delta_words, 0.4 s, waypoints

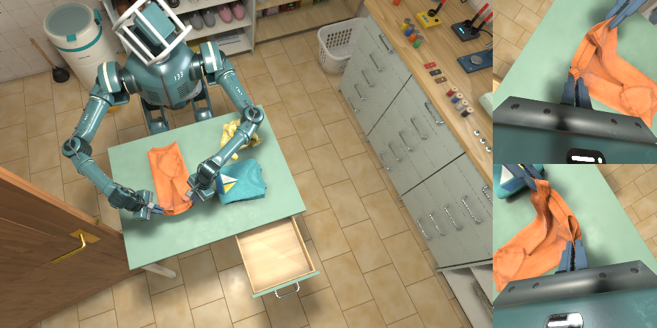R -348 1261 344, 48 88 2, -2 3 -100, 4. L -216 1260 389, -40 88 -27, -63 -4 78, 4. Base. Camera 2184, 0 92 40, 100 0 0

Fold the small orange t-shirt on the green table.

R left 13 up 30 away 35 tipaway 1 ccw 2 close 4 L left 13 up 30 away 36 tipaway 1 cw 3 tipleft 1 close 4 B500500500
